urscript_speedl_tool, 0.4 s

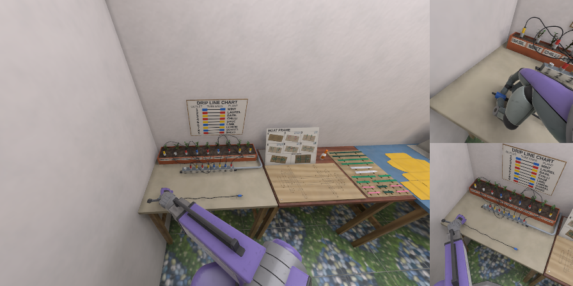R -347 877 473, -40 91 -5, -12 0 99, 0, tips 18 36 104, 19 58 103, 7 31 72, -8 28 65, -17 31 57. Base. Camera 893, 0 64 76, 100 0 0

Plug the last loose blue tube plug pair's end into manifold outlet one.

speedl(in_tool([0.024, 0.052, -0.152, 0.00, -0.50, -0.08]), a=5)
rq_move(254)
set_thumb([0.000, -0.008, 0.003])
set_index([0.001, 0.007, 0.004])
set_middle([0.000, 0.003, -0.002])
set_ring([-0.002, 0.002, -0.004])
set_little([0.001, 0.003, 0.000])
set_base([0.000, 0.000, 0.000])
